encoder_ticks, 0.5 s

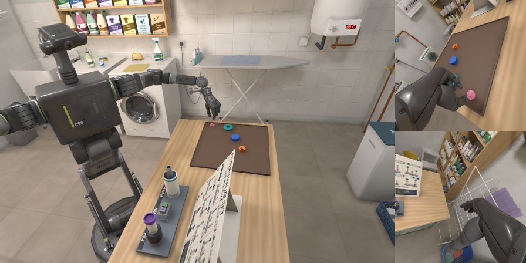R joints 113 43 -70 78 -103 97 -147, 542 -269 1320, 0 0 -100, 100 0 0, 96, tips 15 -12 123, 21 106 124, 4 106 125, -13 107 122, -28 104 102. L joints 110 134 -110 91 104 -58 -50, 133 665 923, 0 0 -100, -100 1 0, 11, tips 15 -29 124, 15 -65 125, 6 -43 74, -10 -40 66, -21 -39 59. Torso joints 348. Base. Camera 1071 -82 1654, -68 46 -57, 59 80 -6
3329,2532,1248,2932,878,3148,371,96,15,-12,123,21,106,124,4,106,125,-13,107,122,-28,104,102,3299,3575,799,3082,3233,1384,1478,11,15,-29,124,15,-65,125,6,-43,74,-10,-40,66,-21,-39,59,348,0,0,2048

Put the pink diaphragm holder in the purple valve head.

3330,2531,1248,2932,878,3149,371,96,15,-12,123,21,106,124,4,106,125,-13,107,122,-28,104,102,3324,3572,750,3063,3227,1416,1455,10,15,-29,124,16,-65,125,6,-44,75,-10,-40,67,-21,-38,59,348,0,0,2048
